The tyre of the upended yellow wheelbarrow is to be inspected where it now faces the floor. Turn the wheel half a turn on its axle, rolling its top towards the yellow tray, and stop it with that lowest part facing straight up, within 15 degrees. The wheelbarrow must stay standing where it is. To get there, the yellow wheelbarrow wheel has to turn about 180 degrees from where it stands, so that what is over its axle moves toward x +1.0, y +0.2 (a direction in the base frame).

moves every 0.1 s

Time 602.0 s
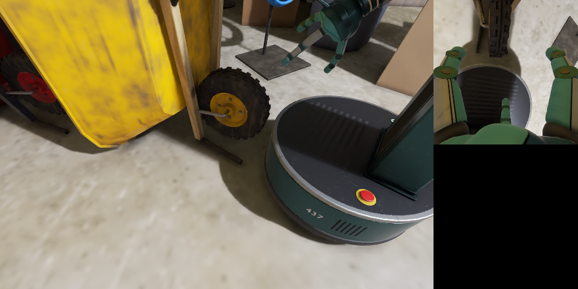C548 R565566400468585543580500561148t500416653i573542653m427542653e589468429

hold
R499503506500497499500
R499508515499492498500
R498514526498487496500
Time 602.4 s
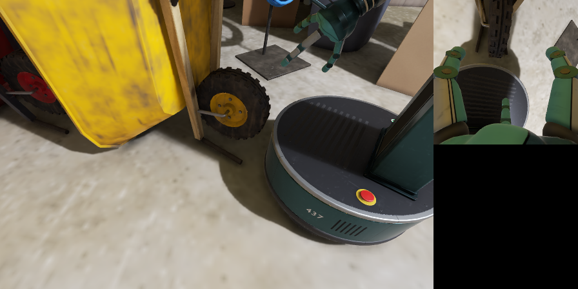C548 R564569403467585540575499566148t500416653i573542653m427542653e591467431

R499518534497484495500
R498520537497482494500
R498520539497481494500
R497520538497481494500
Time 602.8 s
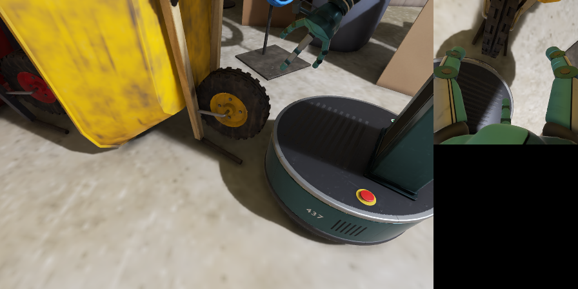C548 R563577418465589527555496583148t500416653i573542653m427542653e591462437

R498520538498481494500
R499517531498484495500
R499512523498488496500
R500507512498493497500
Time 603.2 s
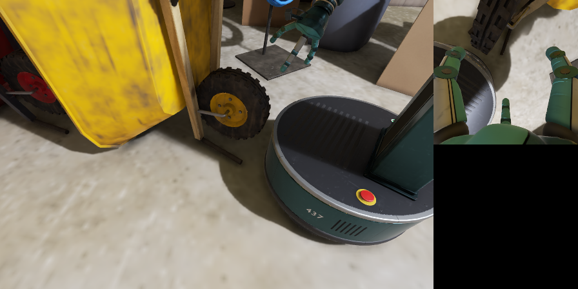C548 R563583430466592518537495593148t500416653i573542653m427542653e590463436

R500503504
hold
hold
R500501500
R500504500e500504500
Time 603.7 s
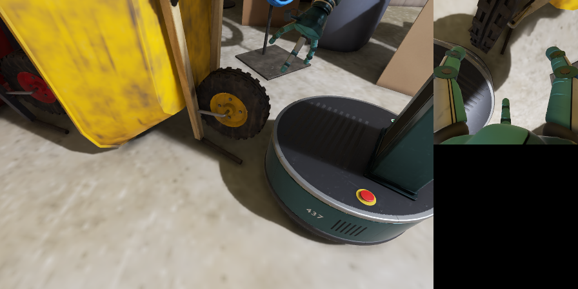C548 R563584431466593517535496593148t500416653i573542653m427542653e589464435

R500510500e500510501
R500517500e499517501
R500523500e500523498
R500528500e501528493
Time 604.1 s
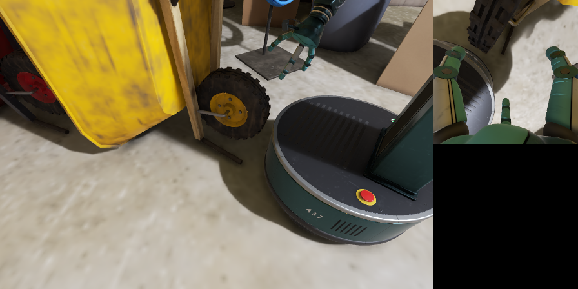C548 R563592430466593517535496593148t500416653i573542653m427542653e589470435

R500527500e501528493
R500523500e500523499
R500521500e499521501
R500522500e500522500
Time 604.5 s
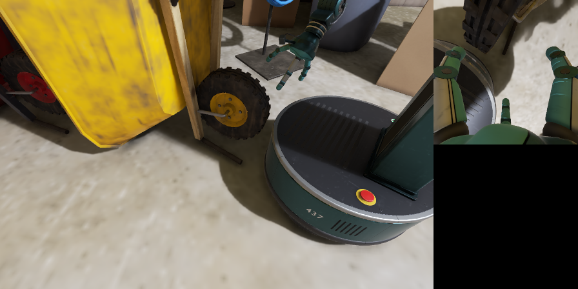C548 R563602430466593517535496593148t500416653i573542653m427542653e589481433

R500522500e500521500
R500522500e500522500
R500521500e499520502
R500521500e499521502
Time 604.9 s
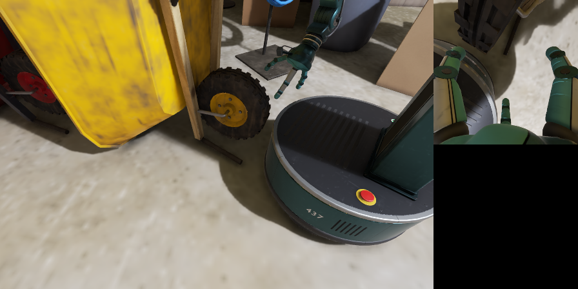C548 R563611430466593517536496593148t500416653i573542653m427542653e589490433

R500521500e499521501
R500521500e500521501
R500517500e499516506
R500510500e499510507
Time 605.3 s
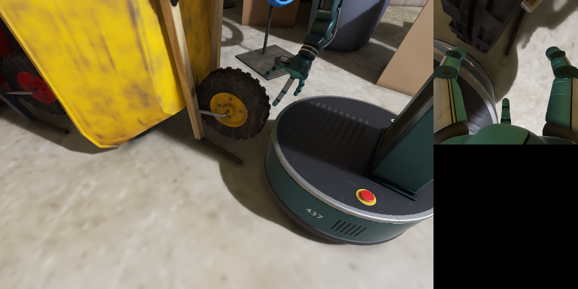C548 R563619430466593517536496593148t500416653i573542653m427542653e589498434

hold
hold
hold
hold
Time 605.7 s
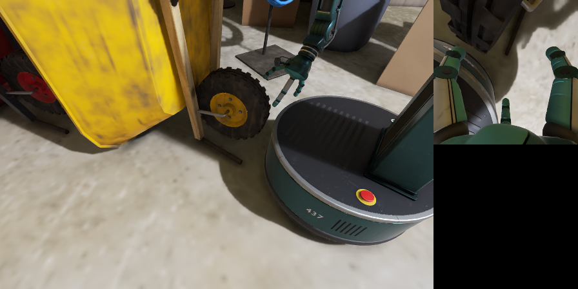C548 R563619430466593517536496593148t500416653i573542653m427542653e589499436

hold
R494502502
R488503505500501501500
R486504506
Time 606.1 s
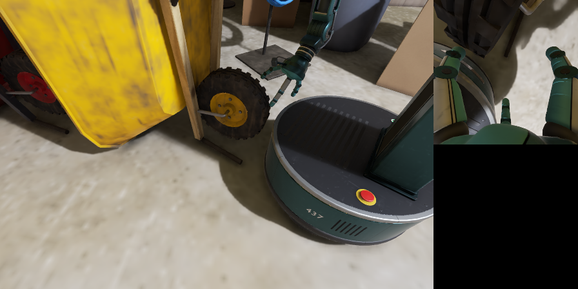C548 R560620432466592517536496593148t500416653i573542653m427542653e587499434

R488504506
R492500504499501502500
R494495504497504504500
R492490506495508507500
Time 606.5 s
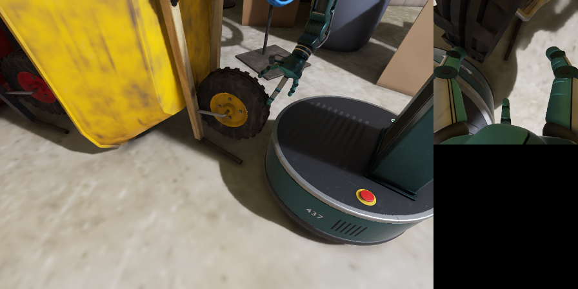C548 R558619433463592514537501593148t500416653i573542653m427542653e587500433

R490486507492511510500
R485482510491513511500t500499500
R479482511490516510500
R473482513491517509500
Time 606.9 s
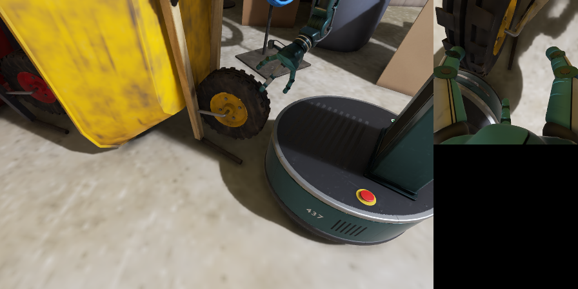C548 R551610436451587507550521584148t500415652i573542653m427542653e590499435

R468485514492518508500
R464489514495518505500
R462493514497518503500
R462498513500518500500t500504502
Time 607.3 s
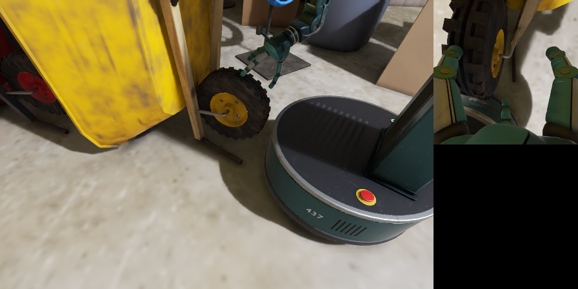C548 R537604442445583511565534568148t500412651i573542653m427542653e584497436

R463503512502516498500t500505502
R467506510504514496500t500507503
R474509508505512495500t500508503
R483509504504508495500t500509503
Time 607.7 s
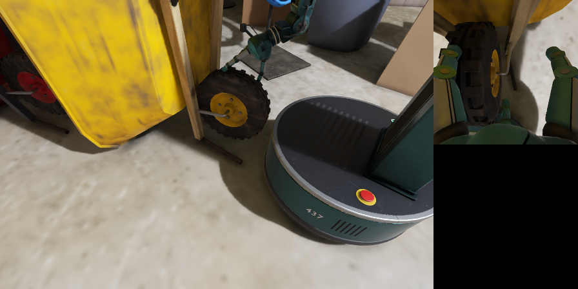C548 R524604447450583523577531556148t500410651i573542653m427542653e573497433

R491508501504504495500t500510504
R497507500503502496500t500511504
Rt500512504
Rt500513504
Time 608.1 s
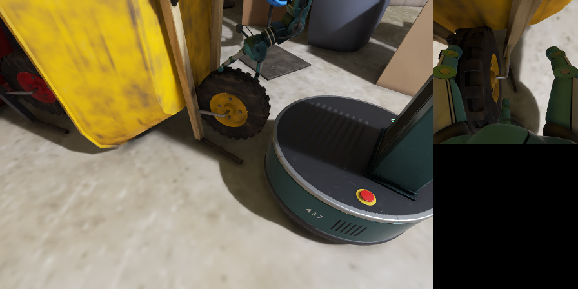C548 R522605448451583525579530554148t500411651i573542653m427542653e571497431

Rt500514505
R502504498t500515505
R500498499t500515505
R499491501t500515505
R503485500501497497500t500514504
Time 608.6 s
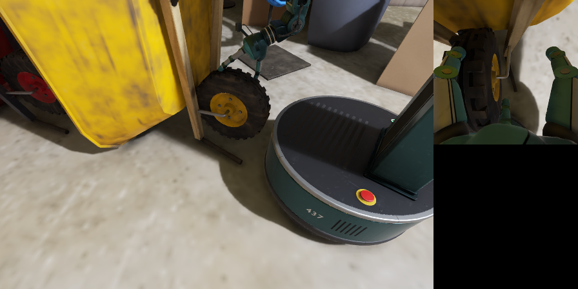C548 R522603447452584525579529554148t500418654i573542653m427542653e568494433

R511483498499495499500
R525487492498491501500t500498499
R536493487498488502500t500490497
R542500484499486501500t500489497
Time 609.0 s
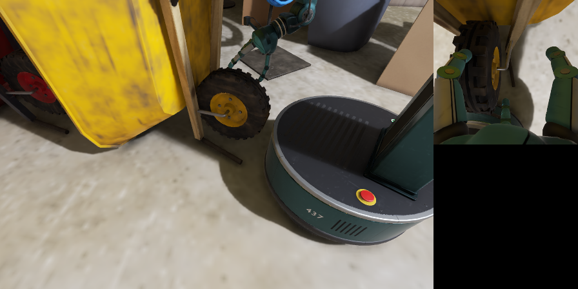C548 R531598444449584518572530562147t500423655i573542653m427542653e574489441

R543505483500485499500
R543511483502485497500
R542515484505485496500
R538520485507485493500
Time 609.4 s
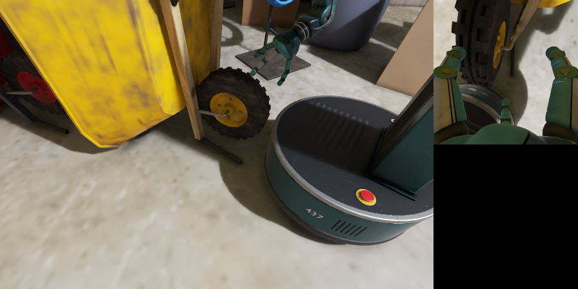C548 R548601437448585510558527577148t500416653i573542653m427542653e589491443

R532522486508486491500
R525524489509487490500
R521525490510488489500
R515523493510490489500
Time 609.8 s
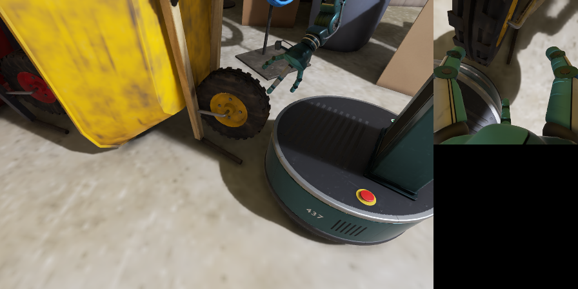C548 R560611432457589512544509589148t500416653i573542653m427542653e592495440

R509520494508492490500
R502516498506494492500
R496513501504496495500
R489509506
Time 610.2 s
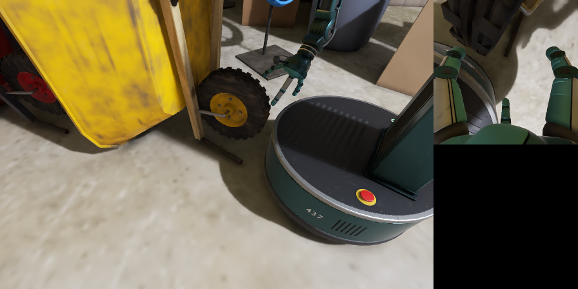C548 R561618431466592517536496593148t500416653i573542653m427542653e588498436

R486506507500501500500
R489501506498502502500
R494495504496504504500
R493489506494507508500
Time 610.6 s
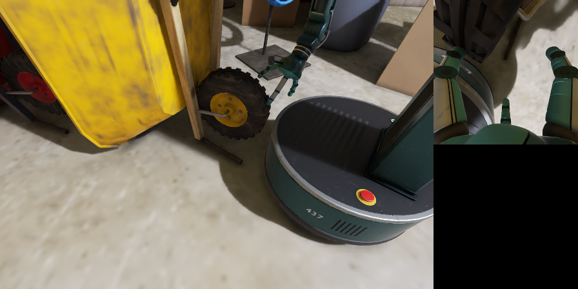C548 R558619433464592515537499593148t500416653i573542653m427542653e586500433

R490485507492510510500
R485482509491513511500
R479481511490515511500
R473482513491517509500
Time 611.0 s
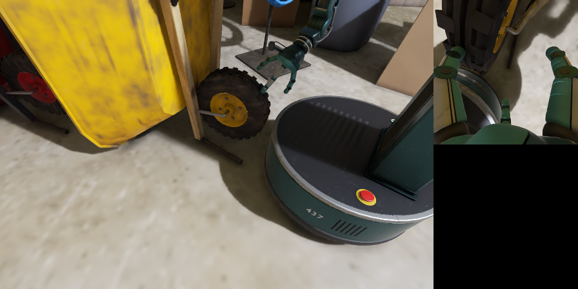C548 R552611435452587508548518586148t500415652i573542653m427542653e590498436

R468485514492518508500
R464489514495518505500
R462493514497518503500
R462498513499517500500t500504502
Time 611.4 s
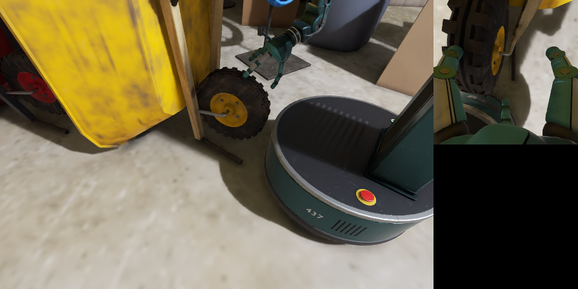C548 R539604441446583510563533570148t500412651i573542653m427542653e584497436

R463502512502516498500t500505502
R468505510504514496500t500506502
R474508508505512495500t500508503
R483508505504508496500t500509503
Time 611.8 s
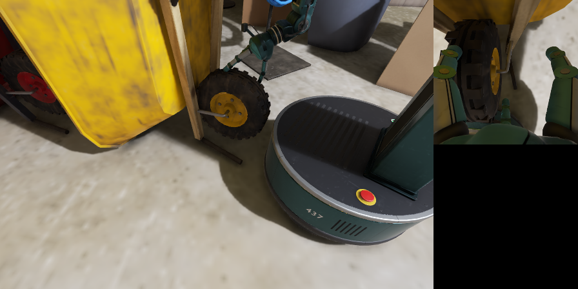C548 R525604446450584522576531557148t500411651i573542653m427542653e573496433

R491507502503505496500t500510504
R497506500t500511504
R500505499
Rt500512504
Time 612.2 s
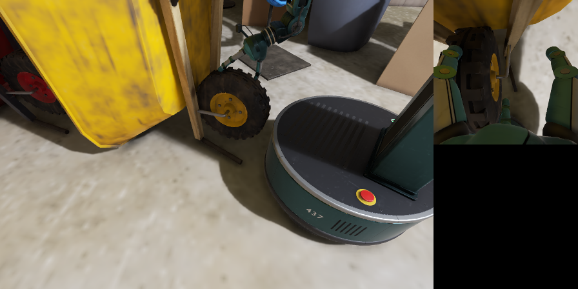C548 R522605447451584525579530554148t500412651i573542653m427542653e570497431

Rt500513504
R502504499t500514505
R500498500502500497500
R498491501t500514505
R504489499501498498500t500513504
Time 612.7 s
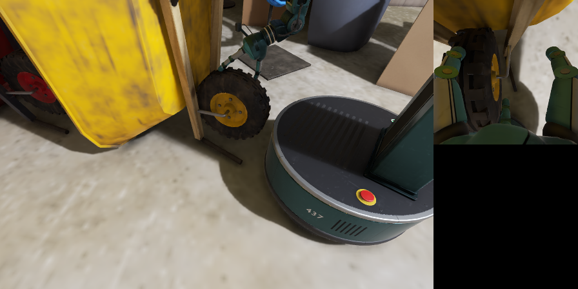C548 R521603447452584526579528554148t500418654i573542653m427542653e568494433

R514489496499495500500
R528489490498492501500t500502500
R537487486498490502500t500496499
R543486483498490501500t500491497
